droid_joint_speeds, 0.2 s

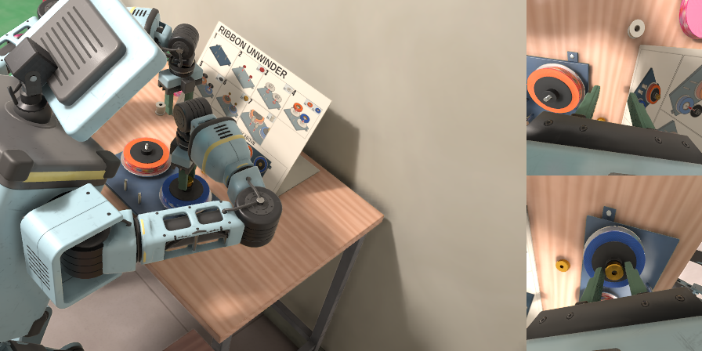R joints 118 30 -84 110 91 -95 144, 455 -100 933, 0 0 -100, -90 -43 0, 38. L joints 129 19 -97 72 -80 90 -44, 598 109 962, 0 0 -100, 99 -11 0, 50. Torso joints 384. Base. Camera -331 -908 2054, 58 43 -69, 70 -70 15

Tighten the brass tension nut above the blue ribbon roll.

[-0.06, 0.00, 0.07, 0.01, -0.04, -0.05, -2.07, 0.66, 0.00, 0.00, 0.00, 0.00, 0.00, 0.00, 0.00, 0.55, 0.000, 0.000, 0.000, 0.00]
